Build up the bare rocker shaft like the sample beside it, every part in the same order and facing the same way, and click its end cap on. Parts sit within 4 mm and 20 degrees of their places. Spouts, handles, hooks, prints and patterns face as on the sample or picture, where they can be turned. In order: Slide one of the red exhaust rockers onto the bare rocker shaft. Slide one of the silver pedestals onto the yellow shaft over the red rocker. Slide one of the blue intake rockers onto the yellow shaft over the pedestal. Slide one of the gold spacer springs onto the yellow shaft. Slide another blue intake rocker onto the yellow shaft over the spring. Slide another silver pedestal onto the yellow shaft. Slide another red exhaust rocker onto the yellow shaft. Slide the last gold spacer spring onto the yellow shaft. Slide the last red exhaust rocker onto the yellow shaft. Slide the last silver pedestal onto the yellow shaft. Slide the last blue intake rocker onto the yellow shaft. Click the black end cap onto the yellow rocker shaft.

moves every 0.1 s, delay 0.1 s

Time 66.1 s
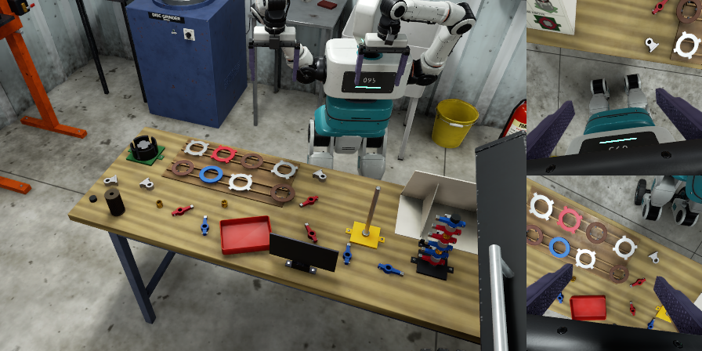C544 R509688561500600500600500498128e501656627 L599697570500600500400500502128e665651599

hold
R500498500 L500498500
R500493500e500493500 L500493500e500493500
R500486500e499485500 L500486500e500485500
R500480500e500480500 L500480500e500480500
R500475500e502478498 L500475500e498479500
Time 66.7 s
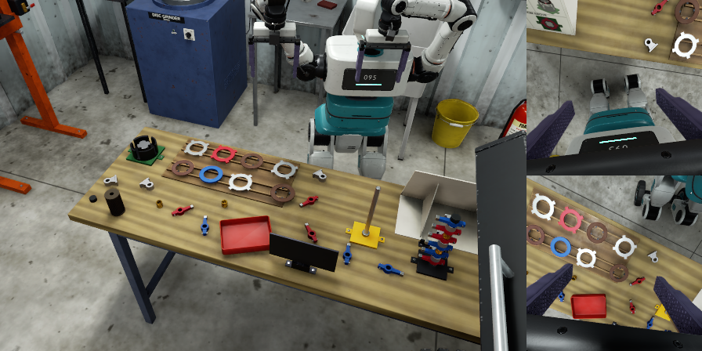C544 R509681561500600500600500498128e501650627 L599689570500600500400500501128e665645599

R500475500e502478498 L500475500e498479500
R500479500e500479500 L500479500e500480500
R500479500e501479500 L500479500e500480500
R500479500e500480500 L500479500e500480500
R500481500e499480500 L500481500e500480500
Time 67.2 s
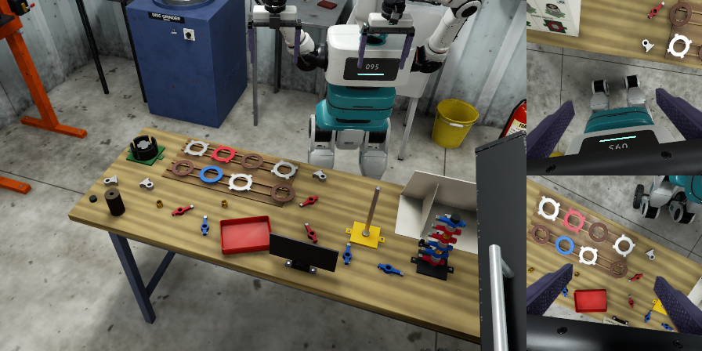C544 R509668561500600500600500498128e502639626 L599677570500600500400500502128e664634599

R500481500e500480500 L500481500e500480500
R500481500e500480501 L500481500e501480500
R500480500e500480500 L500480500e500480500
R500481500e499481500 L500481500e500480500
R500484500e498481501 L500484500e501480500
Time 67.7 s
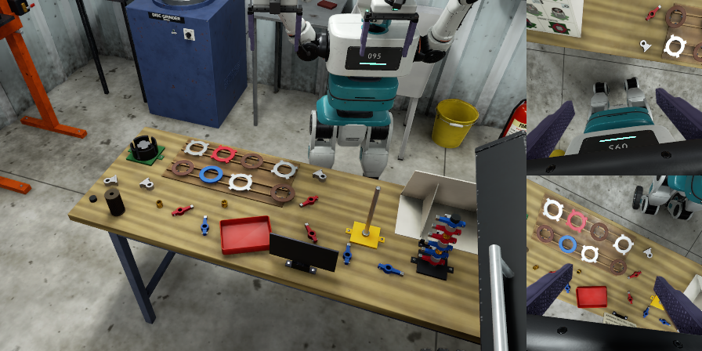C544 R509658561500600500600500498128e501628626 L599666570500600500400500502128e664623599

R500489500e497484503 L500489500e503483499
Le502491499
hold
hold
hold
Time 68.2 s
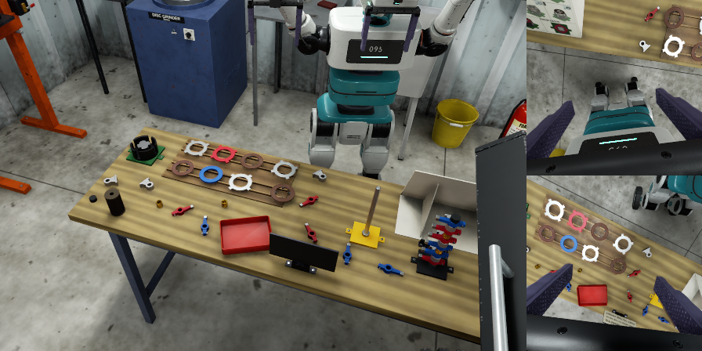C544 R509656561500600500600500498128e500623627 L599665570500600500400500502128e665618599

hold
B502500501
B511500510
B526501523
R501501496 B538501534
R502501494 L502501494 B541501535
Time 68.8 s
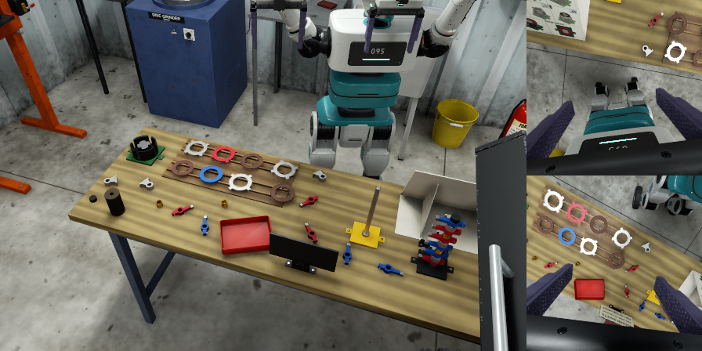C544 R514656546500600500600500505128e502623611 L604664560500600500400500495128e668618593

B533501528
B517500514
R499498506
hold
hold
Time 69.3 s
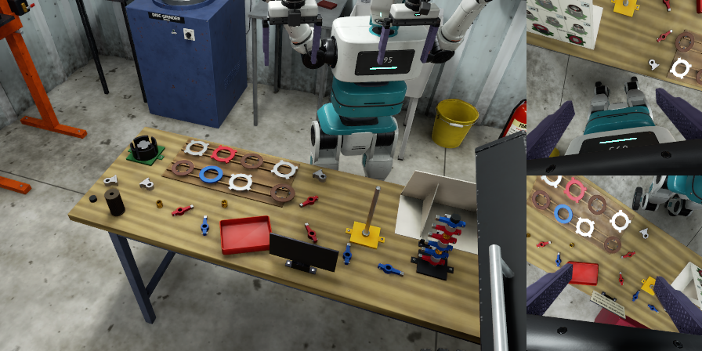C544 R520655533500600500600500510128e504623596 L608664551500600500400500490128e671618587

L500501498
hold
hold
hold
hold
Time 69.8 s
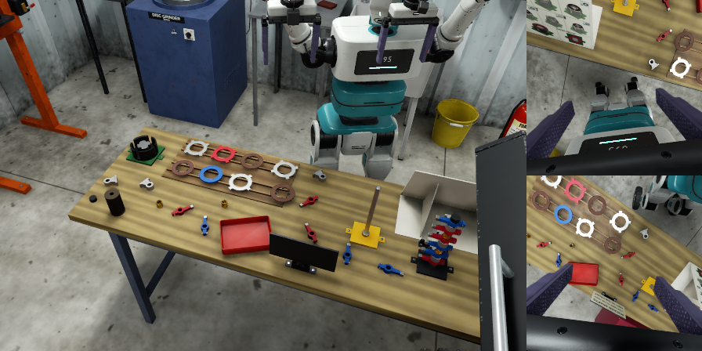C544 R520656532500600500600500510128e504623597 L608664551500600500400500490128e671618587

hold
B503500498
B514500488
B528499475
R499502496 B539499466
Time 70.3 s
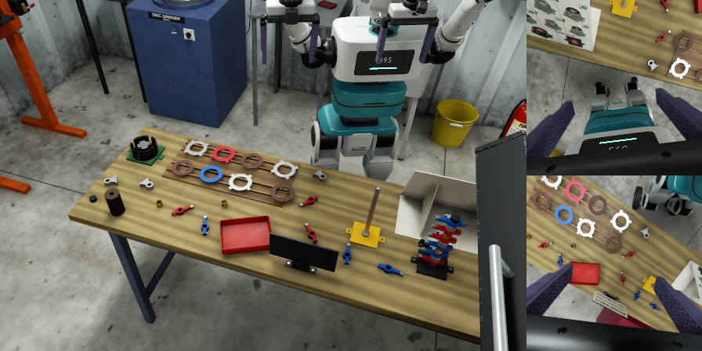C544 R517655531500600500600500506128e503623595 L606664546500600499400500494128e670618579

B540499466
B531499474
L500499503 B514500487
hold
hold
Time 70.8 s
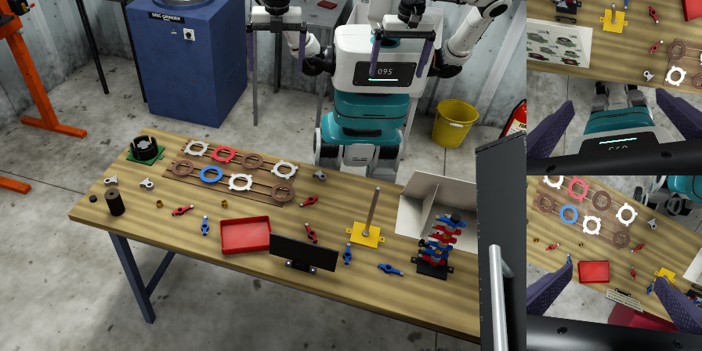C544 R510656523500600500600500498128e502624589 L600665532500600500400500502128e666618561

R501499501
hold
hold
hold
hold
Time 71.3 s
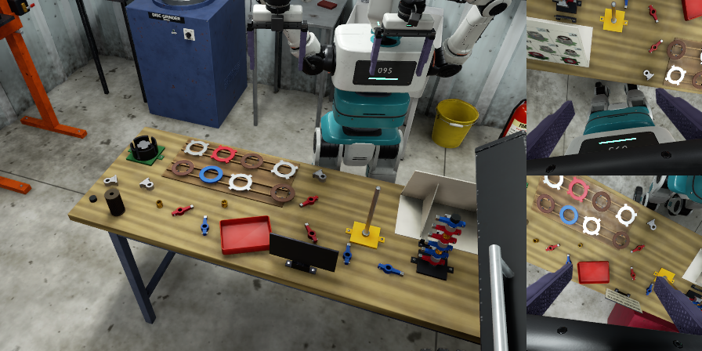C544 R510656524500600500600500498128e502623590 L600664533500600500400500502128e666618561

hold
hold
R495507501499501500460e492505503
R490515502498503500460e484510508
R480527503496507500460
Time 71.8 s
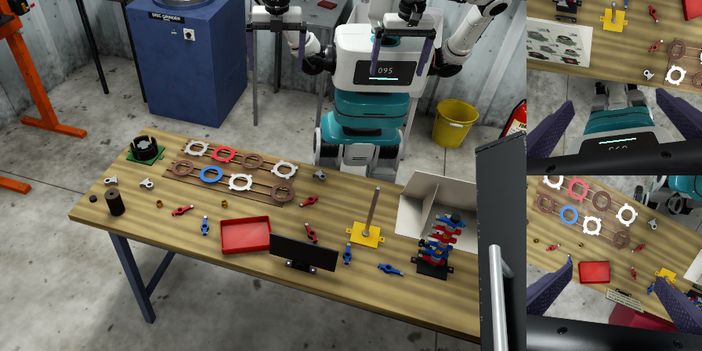C544 R508659524500600499600500496128e499626591 L600664532500600500400500502128e666618561

R471539503494510501500
R466547503493511501460
R463550502493512501460
R462552501493512502470
R462553500493512502500e474541521
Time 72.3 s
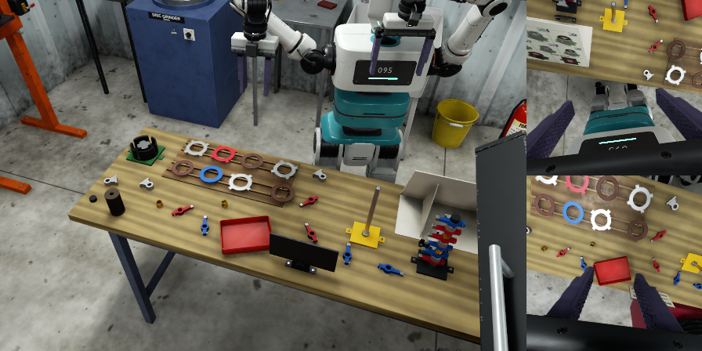C544 R490685525497599486597500475054e481644604 L600664532500600500400500502128e667618561

R463552498493512503500e479541519
R463552497493512504500e484539517
R463552495493512504500e490530517
R463552494494512504500e497516516
R463553494494513504500
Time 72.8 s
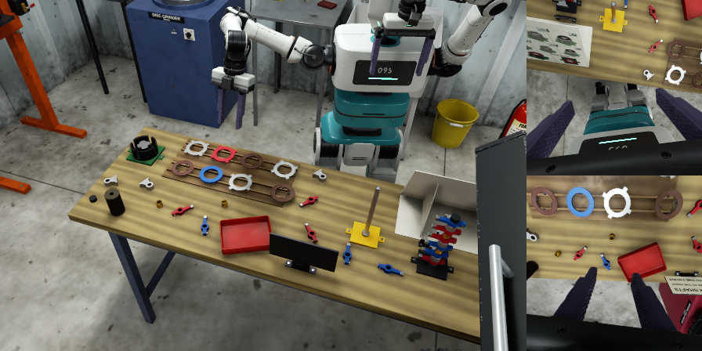C544 R470714522487596474589499454054e473662613 L600664532500600500400500502128e667618561

R462553493494513505500
R461552491494513505500
R461552490494513505500
R461552489494513506500
R462552488494513506500
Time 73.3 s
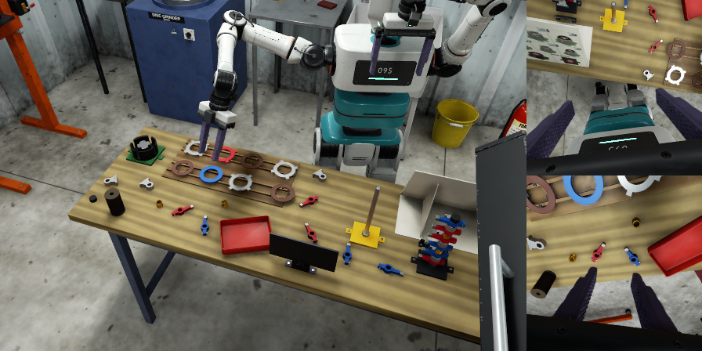C544 R450743516473591468575499434054e471666611 L600664532500600500400500502128e666618561

R462552486495513506500
R462552485495513507500
R463551484495513507500
R464549484495513507500
R468543486496511506500
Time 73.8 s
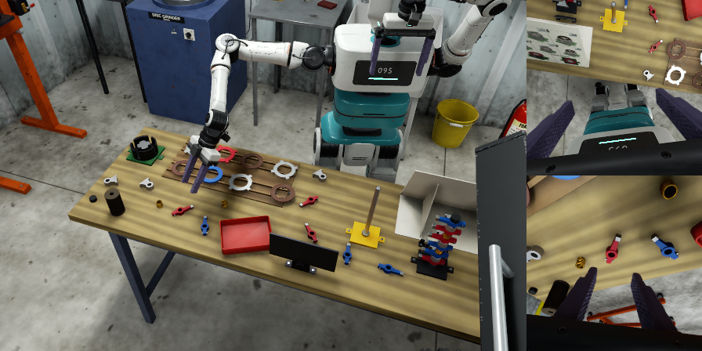C544 R431772506456584468558499419054e467686597 L600664532500600500400500502128e666618561

R473535488497509506500
R480524493499507505500
R487514498500505503500
R492506500
hold
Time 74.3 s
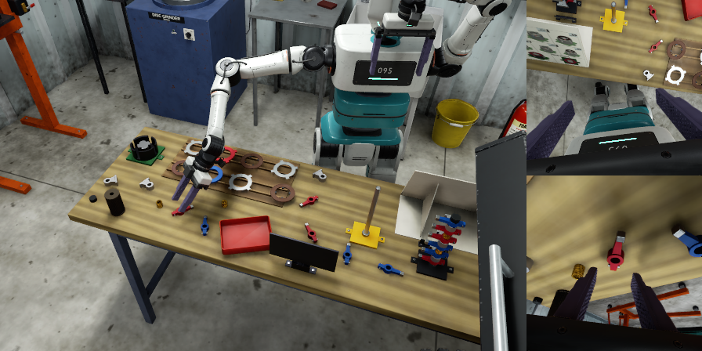C544 R423784501448580470550500413054e468699589 L600664532500600500400500502128e666618561

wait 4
R499500501
hold
hold
hold
R500510500
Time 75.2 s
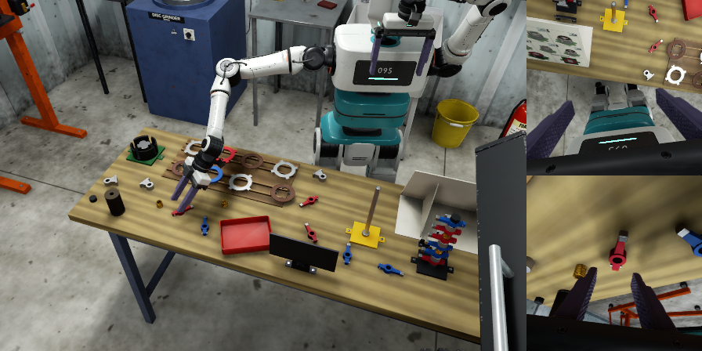C544 R423784502448580470550500413054e468699589 L600664532500600500400500502128e666618561

R501520500499500500500
R501520500
R500513500500500500460
R500507500500500500460
R500503500500500501460
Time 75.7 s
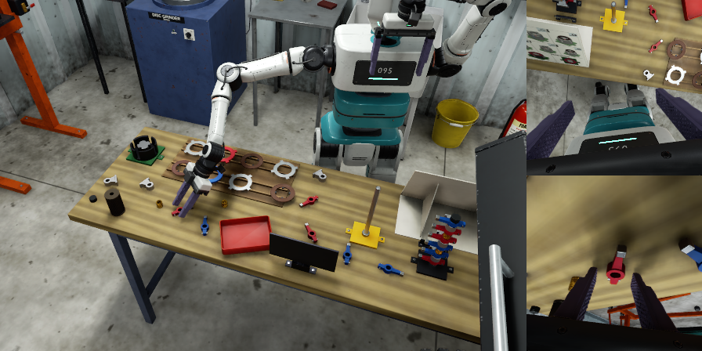C544 R423792502448580470550500413054e469703588 L600664532500600500400500502128e666618561

hold
R501500500500500500468
R500500500
hold
hold
hold
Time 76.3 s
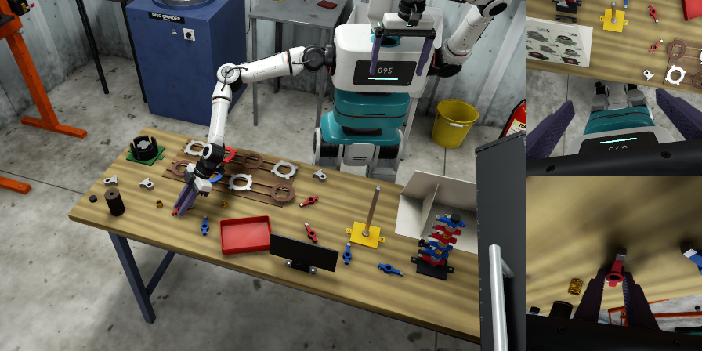C544 R423792502448580470550500413027e469703588 L600664532500600500400500502128e666618561

hold
R502493499500502500500
R505484499500505500500
R515472499500512500500
R527465498500520500500
R538469496500529500500
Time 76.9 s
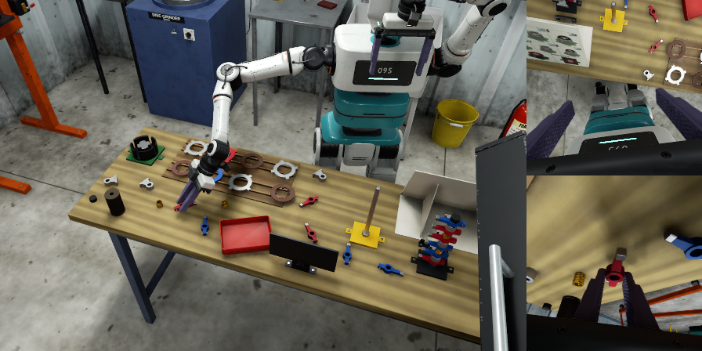C544 R432780501442580483528500404027e469703586 L600664533500600500400500502128e666618561

R546476495500535500500e515527458
R551479495500538500500
R554480496500539500500e526517443
R556481496501539500500e529503441
R555480495501537500500e528488444
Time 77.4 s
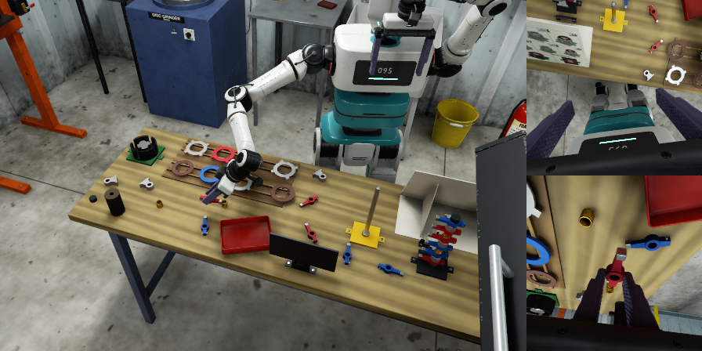C544 R460769499446580525458500409027e481712559 L600664532500600500400500502128e666618561

R548483495500532500500e522474455
R539486496500527500500e518467465
R536487497500525500500e519468470
R543485495500528500500e525468470
R552482494500534500500e532468468
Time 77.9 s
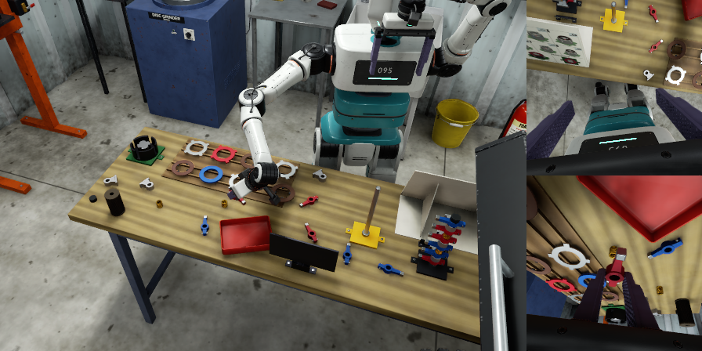C544 R481762498464579549420500440027e494696538 L600664532500600500400500502128e666618561

R557480492500538500500e536471471
R558480491499538500500e535476476 Le500501499
R559481490499538500500e530481481
R559481489500538499500e523486489
R559481489500538499500e509488496
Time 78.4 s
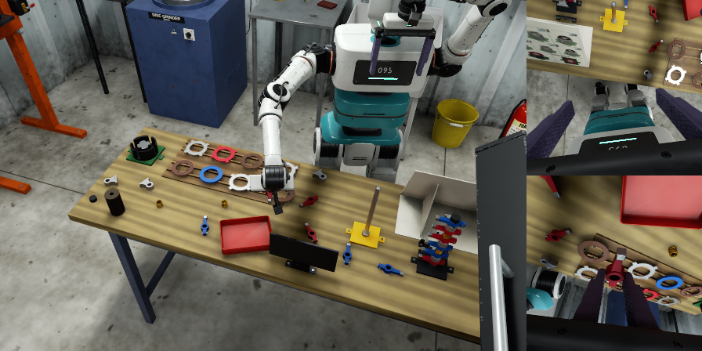C544 R516749492509580559401499515027e512684527 L600664532500600500400500502128e666618561

R559481488500538499500
R559481488500539499500
R558481487500539499500
R558480486500538499500
R557480484500538498500
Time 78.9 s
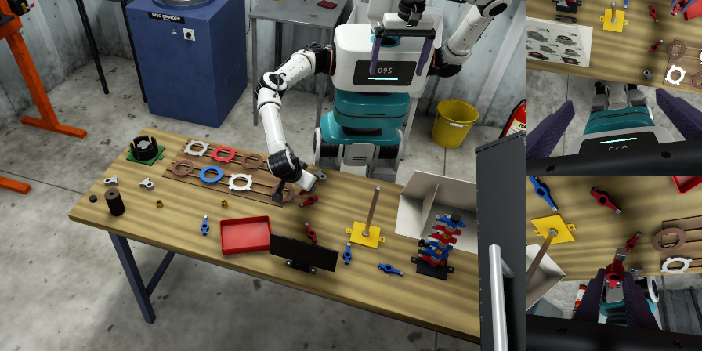C544 R545740486542580542431499572027e504676532 L600664532500600500400500502128e666618561

R557480484500539498500
R556480484500539499500e483478519
R555480484500538499500
R553481484499537499500
R547485485499533499500e500481508
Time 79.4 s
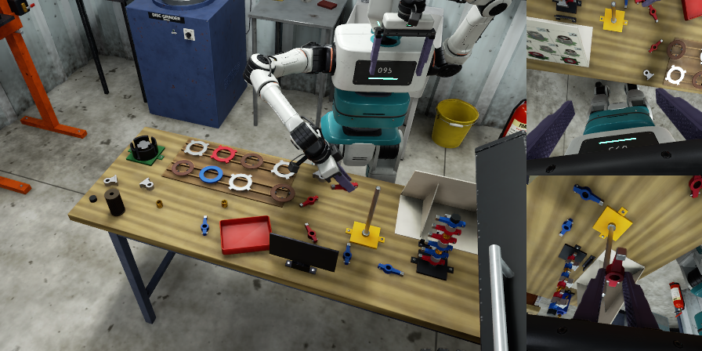C544 R575730478560580502497499600027e497664540 L600664532500600500400500502128e666618561

R540489488499528499500
R529493492499520499500
R518496495500512499500
R509498498500506499500
hold
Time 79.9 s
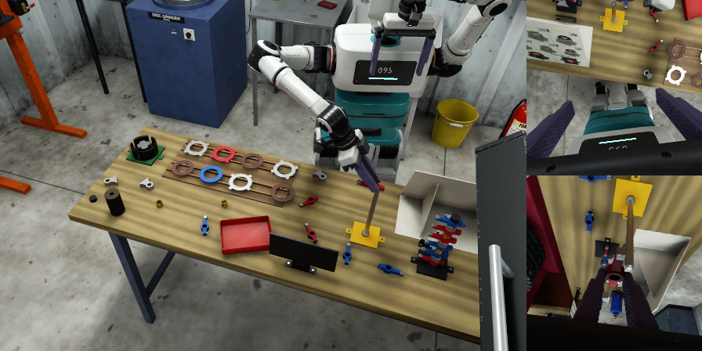C544 R589726474558580481531500595027e501656541 L600664532500600500400500502128e666618561

hold
R500499500
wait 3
R501500499
hold
hold
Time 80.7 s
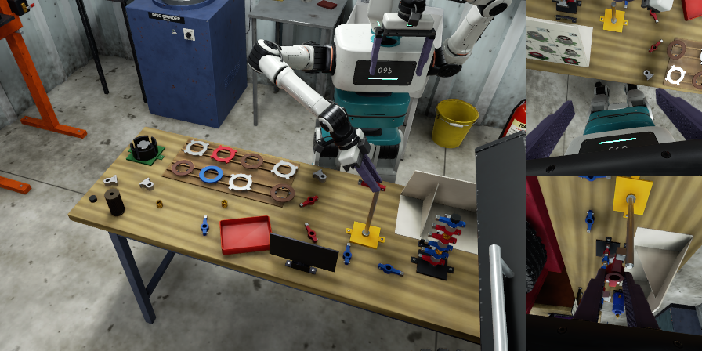C544 R589726473558580482531500595027e501656541 L600664532500600500400500502128e667618561

hold
R504500505
R508501509500499501500
R509503510
R508504510500499500500
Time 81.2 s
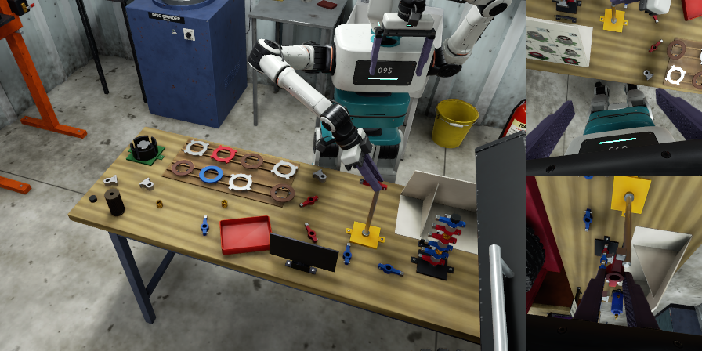C544 R592727476557580482530500595027e502655541 L600664532500600500400500502128e667618561

R506505507500499500500
R503506504
R502507502
R501508501
R500511501
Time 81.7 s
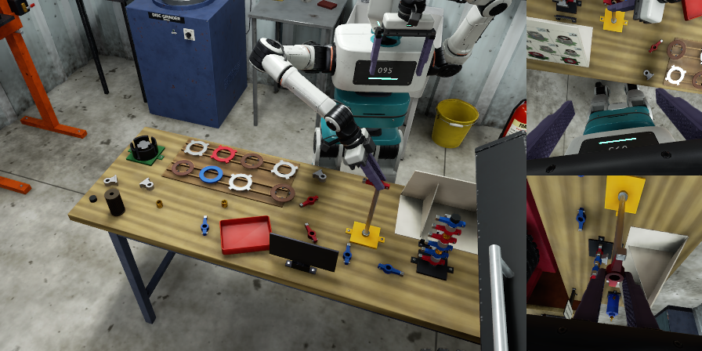C544 R594730479557580482529500596027e503655540 L600664532500600500400500502128e667618561

R500514500
R500521500
R499529500
R500538500
R500545501
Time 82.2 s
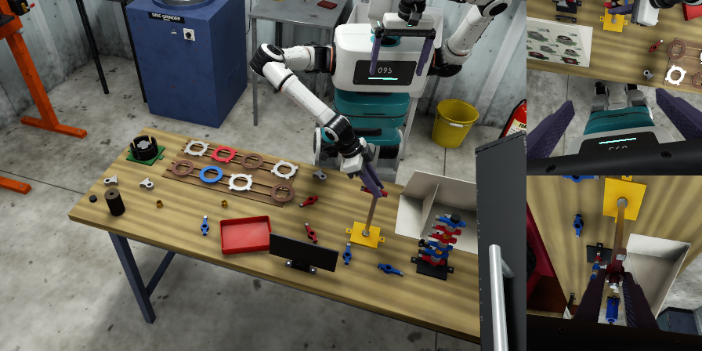C544 R594742479557580482529500596027e504661537 L600664532500600500400500502128e666618561

R499549500
R499549500
R500549500
R500549501
R499545500
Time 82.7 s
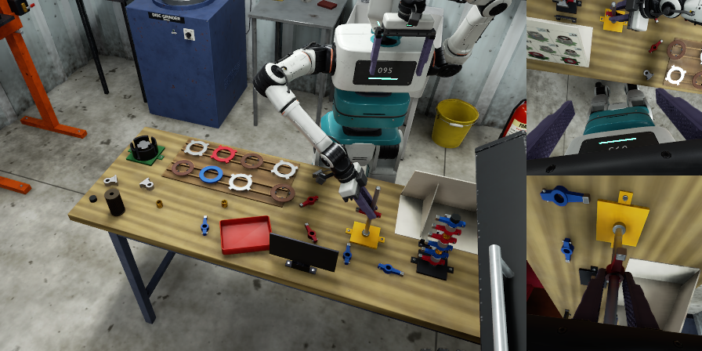C544 R594772479557580483529500596027e507676530 L600664532500600500400500502128e666618561

R499540500
R500530501
R500518500
R499509500
R500505500500500500520
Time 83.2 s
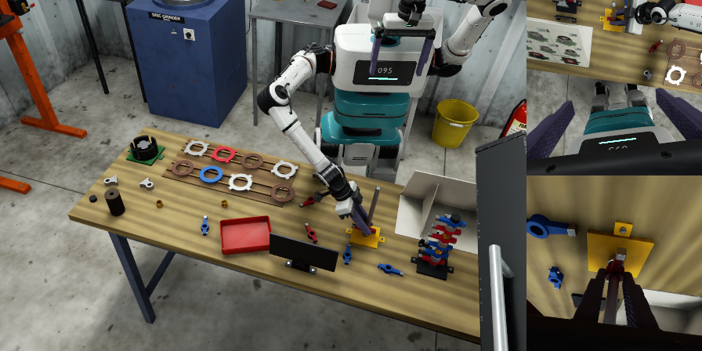C544 R594786479557580483529500596027e509686528 L600664532500600500400500502128e666618561

hold
hold
hold
hold
R500500500
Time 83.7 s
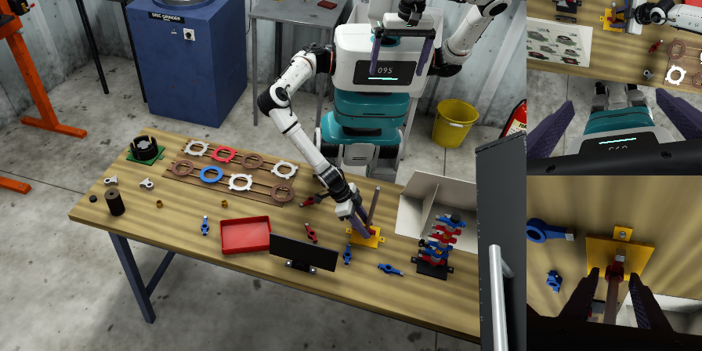C544 R594787479558580482529500596047e509687528 L600664532500600500400500502128e667618561

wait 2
R493497503
R485493506
R473487513500498500500
R464484523500495500500
R464487539501488500500
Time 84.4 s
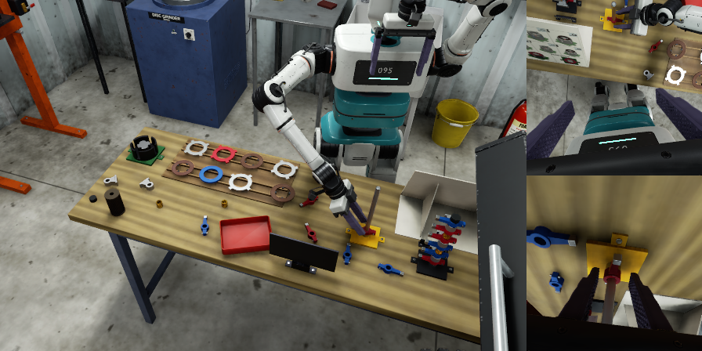C544 R585783483558580483527500596047e498683535 L600664532500600500400500502128e667618561

R471493552501482500529
R479498560500478500500e468509533
R483501563500476500500e472515532
R483503564501475500500
R483504564501475500500
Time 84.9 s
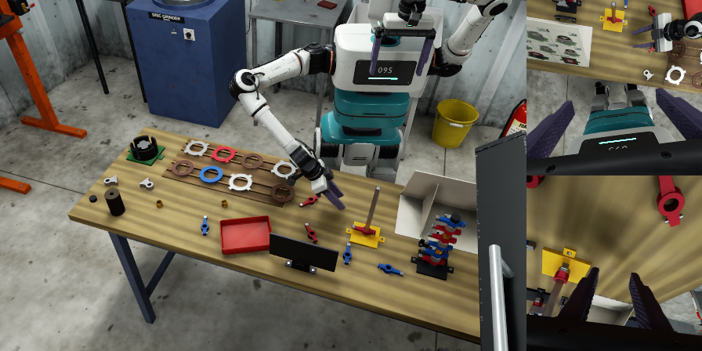C544 R569781516559580508486500599076e481688553 L600664532500600500400500502128e667618561

R484504564501475500500e486508524
R484505562501476501500e488508522
R486506554500479501500
R488506544501483500500
R492504530501488500500e497507509
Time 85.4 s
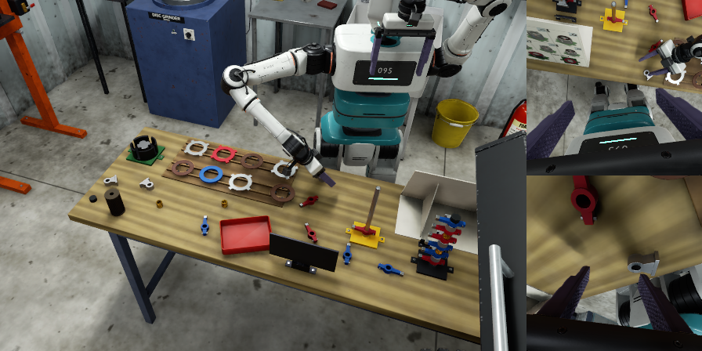C544 R561783545552580529450501586076e474691564 L600664532500600500400500502128e666618561

R495503517501492500500
R497502508
hold
R500500500500500500500
hold
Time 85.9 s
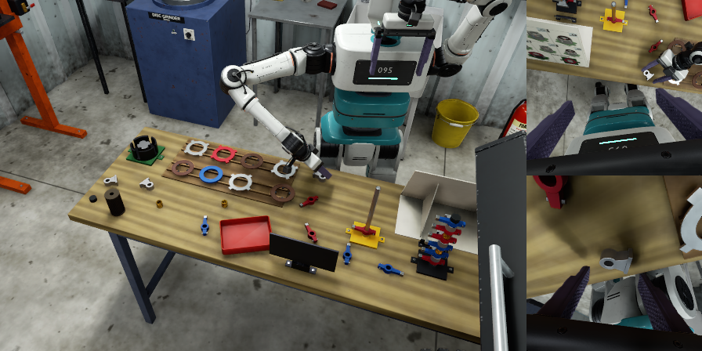C544 R559784551549580535441500581076e474692566 L600664532500600500400500502128e667618561

R501501500
R502509500
R502518500500501500500
R501518500
R500513500500501500460
R500507499499500500460
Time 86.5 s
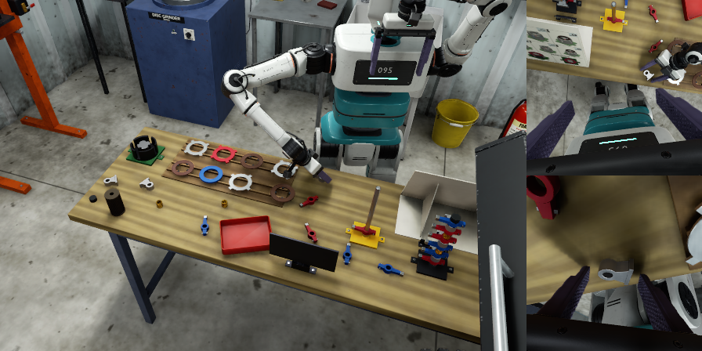C544 R560791552549580535442500582076e475695563 L600664532500600500400500502128e667618561

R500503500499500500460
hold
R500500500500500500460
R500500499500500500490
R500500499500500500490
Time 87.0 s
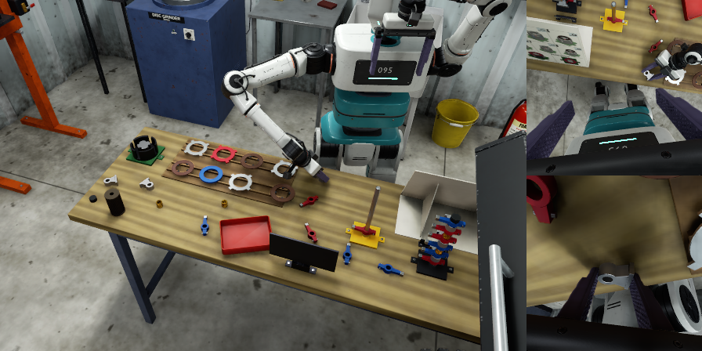C544 R560792551549580534442500582049e475695563 L600664532500600500400500502128e667618561

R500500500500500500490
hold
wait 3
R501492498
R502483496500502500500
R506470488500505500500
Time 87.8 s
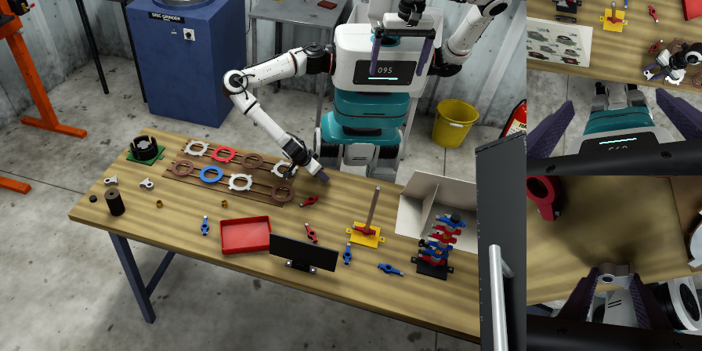C544 R560789551549580534443500582049e475694564 L600664532500600500400500502128e667618561

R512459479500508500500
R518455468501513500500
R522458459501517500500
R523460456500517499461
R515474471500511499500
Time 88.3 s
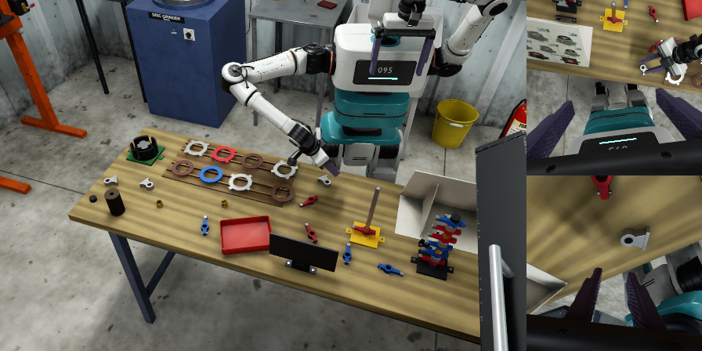C544 R570766532556580520466500594039e476687561 L600664532500600500400500502128e667618561

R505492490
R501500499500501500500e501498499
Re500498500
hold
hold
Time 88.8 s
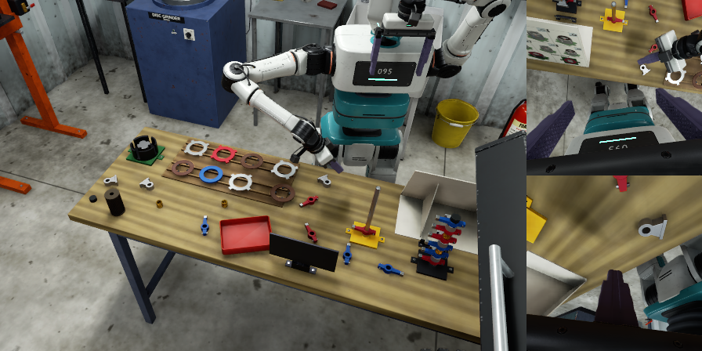C544 R572763530557580518469500595000e476686560 L600664532500600500400500502128e666619561

R500501501500500500540 L500500500
R498505504500499500540
R495512509500497500540
R491524516500493500540
R488533523500491500540
R488535524500491500540
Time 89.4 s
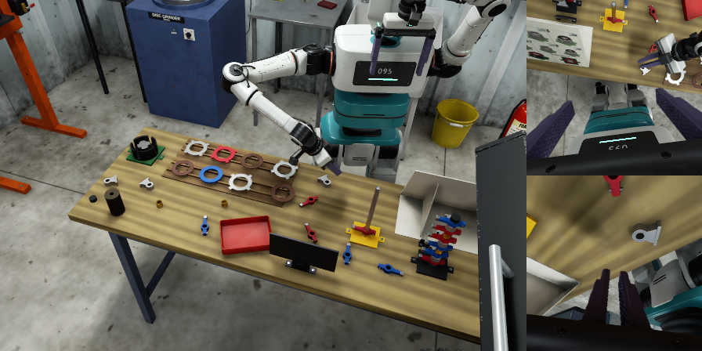C544 R569771535555580522463500593036e475690562 L600664532500600500400500502128e666619561

R489531521500492500532
R492521515500494500500
R495512509500496500500
R497506504
hold
